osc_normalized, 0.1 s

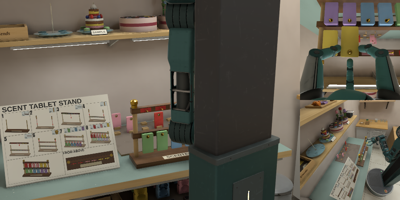R 314 -288 227, 76 -20 -62, 52 76 39, 45, tips 0 -34 152, 28 16 152, -22 13 150. Base. Camera -776 693 667, 80 -52 -28, -55 -83 -3

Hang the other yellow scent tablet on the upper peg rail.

[0.026, -0.007, -0.006, 0.000, 0.000, 0.000, 0.59, 0.000, 0.000, 0.000, 0.000, 0.000, 0.000, 0.000, 0.000, 0.000, 0.000, 0.000, 0.000]
